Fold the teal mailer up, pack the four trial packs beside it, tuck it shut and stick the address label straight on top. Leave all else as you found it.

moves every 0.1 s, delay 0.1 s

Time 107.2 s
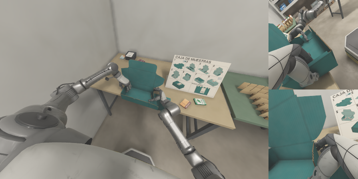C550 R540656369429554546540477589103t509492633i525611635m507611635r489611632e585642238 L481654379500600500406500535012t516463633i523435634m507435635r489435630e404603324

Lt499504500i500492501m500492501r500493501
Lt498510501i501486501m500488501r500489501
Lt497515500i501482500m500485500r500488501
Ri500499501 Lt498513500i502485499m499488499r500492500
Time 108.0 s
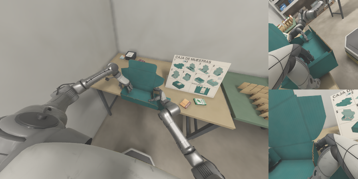C550 R540656368429554546540477589103t509492633i525611635m507611635r489611632e585642238 L481655379500600500406500535044t514478634i525418636m506417635r489420631e404603324

Li500504500m500505500
L500496500i500504500
L500479500
Ri500496501 L499462500i500503499m500502500r501500500
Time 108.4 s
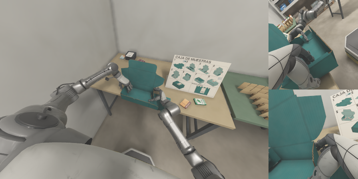C550 R540656368429554546540477589103t509492633i525611635m507611635r489611632e585642238 L481651378500600500406500535040t514477634i525421636m506421635r488421631e404601324

L492459502m500501500
L485468505
L484488506i500499500
L488506505
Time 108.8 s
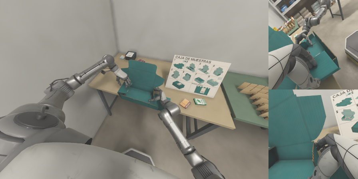C550 R540656368429554546540477589102t509493633i525610636m507611635r489611632e585642238 L477638380500600500406500535038t514477634i525423635m506422635r489421631e400595326

L494513502i500498501m500499500
R502506499 L496514501t500501499i500496501m500497500r500499500
R517497493 L494505502500499502500t499505500i500492502m500493501r500495500
R535487486i500498501 L493496502500497502500t499508500i500487502m500488501r500492500
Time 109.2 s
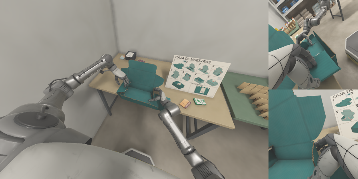C550 R543656367430554546540477589098t510495634i525609636m507611635r489611632e587642237 L474639382501600499406502535043t514478634i525419635m506419635r489419631e399595326

R542481479499500496500t500499501i500501500 L507494497501494502500t498510500i499485500m500488500r500490500
R539482475495501493500t500503501i500500499m500499500r500499500e546483484 L524496489501491502500t498511500i499483499m500490500r500489500
R529486477492501489500t501506500i500496499m500495500r500495500e538483492 L533499485501490501500t498511500i499483499m500491500r500489500
R519490481489501487500t502509500i500493500m500492500r500492500e528485501 L534501485501490500500t499509500i500486499m500493500r500491500
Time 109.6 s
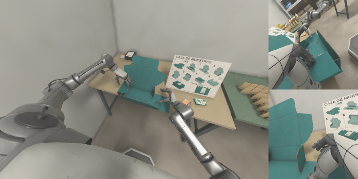C550 R558649358436564544539478589095t510497635i525607636m507609635r489609632e604636229 L481637378499600500403500524072t512491634i524399635m506406635r489406631e399597325

R512492484488502485500t501504499i500491500m500490500r500490500e523485507 L533502487500490500500i500498500m500494500
R509492484487502485500t501503499i500490500m500489500r500490500e521485511 L532502488500490500500i501505501m500498500
R509493483487502485500t500501499i500497500m500495500r500496500e519485515 L530506488501491500500i501507501
R507494480487502485500t500502500i500497500m500495500r500495500 L527512488501492500500
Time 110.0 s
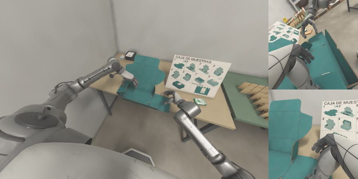C550 R564647350453582532539486591077t511504634i525596636m507597635r489598631e612630232 L495638373499600500400499510083t510499634i525399636m506401636r489401631e404602324

R500497472489502487500t501503500i500497500m500497500 L518523490500495500500
R491501462492501489500t500503500i500499500m500499500 L508536494t501494501
R482505455496501492500t501517499i500493500m500496499 L501547496499499498500t501493501
R476509453498501494500t500501500i500499500m500499500e489512470 L496554498t501493501
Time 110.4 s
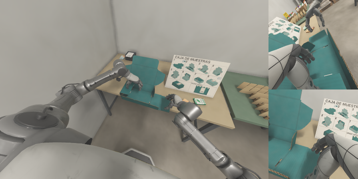C549 R561647337467591525540489591069t512510634i525594636m506595635r489595631e612631230 L501643374494600503400493505080t511497633i525401636m506401636r489401631e409605328

R500500511500500500500t500504500i500497500m500497500 L497502504499500499500 B500500500
R510497534t500513499i499492500m500495500 L496501505498501498500
Rt502528496i499485499m500492499 L500504507
Rt501528494i499484498m500492498 Lt500500501
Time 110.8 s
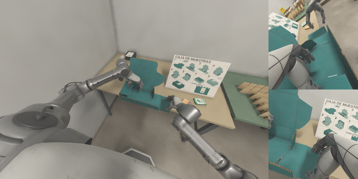C550 R563648337467591524540490591045t514525633i524584636m506588635r489595631e613630227 L502643372489599503401489504078t511495634i525401636m506401636r489401631e411603326

Rt500517495i500491498m500495499
R499498497500500500500t497484503i501505501m500497501r500489500 Lt500501500
Rt496475505i501511502m500502502r500492500
Rt496475503i501513501m500506501r500498500
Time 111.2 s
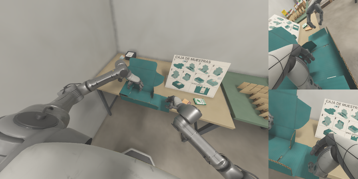C550 R562647337467591525540490591042t514525634i525582636m506584635r489587632e613630229 L502643372492600503400492504080t511497634i525401636m506401636r489401631e410604326

Rt497484500i500511500m500510500r500507500
Rt498490500i500508500
Rt499495500 Lt500498500
Ri500502500
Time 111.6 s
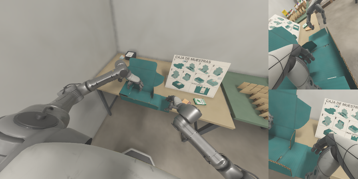C550 R562647337467591525540490591069t512508634i525593636m506593635r489594632e613630229 L502643372493600503400493504081t511498634i525401636m506401636r489401631e410604326

R499500500t501506500i500498499m500497500r500497500
R499500503500500501500i500494499m500495500r500495500 Lt500495501i499501500m500501500
R499500506i500495500 Lt500491501i499504500m500503500
R500501507501499502500i500498500m500499500r500497500 Lt500487500i499505500m500504499
R500501508t500503500i500499500 Lt500488500i500505500m500503500
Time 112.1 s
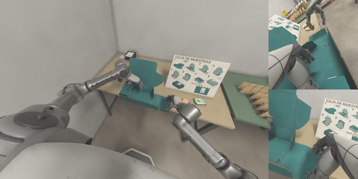C550 R562647339466591525540490591059t513514634i525588635m506589635r489589632e613630230 L502643372493600503400493504076t511495634i524403636m506403636r489401631e410605326

R500500508501500501500t500501500i500501500 Lt499504499i501497499m500498500
R499500507501500502500t499497500i500503500m500502500r500503500 Lt499509499
R499501506t499494500i500504500m500503500r500505500 Lt498511499i500496500m500497500
R499500507t499496500i500502500m500501500r500503500 Lt499508499
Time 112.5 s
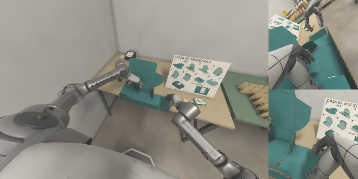C550 R562648342463590525539490592061t513514634i525590635m506590635r489590632e612630232 L502643372493600503400493504076t511495634i525402635m506402635r489401631e410604326

R499500507501500501500t499495500i500504500m500503500r500504500 Lt499505500
R499500507501500502500t500498500i500502500m500501500r500501500
R500501507t499495500i500505500m500505500r500505500
R499500507501500502500t500498500i500501500m500502500r500502500 Lt500500501
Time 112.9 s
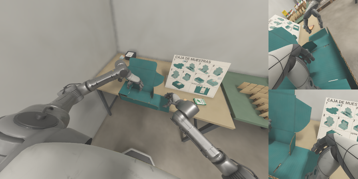C550 R561648346462589526539490592069t512509634i525594635m507593635r489594632e611630234 L502643372493600503400493504083t510501633i525401636m506401635r489401631e410604326

R499500507t499495500i500504500m500505500r500505500 Lt500499500
R499500507500499502500t500498500i500501500m500502500r500501500 Lt500498500
R499500508t499495500i500505500m500505500r500504500 Lt500497500
R500500507501500501500t500498500i500502500m500502500r500502500
